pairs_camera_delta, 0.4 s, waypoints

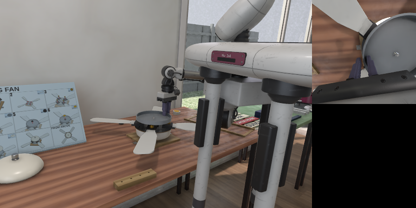R 55 50 1257, -5 97 25, -70 14 -70, 18. Base. Camera 490, 4 -97 -25

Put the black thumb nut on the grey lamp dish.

position x=-3 y=-25 z=-4 rotation rx=+0.1 ry=-1.9 rz=-0.5 grip=+24
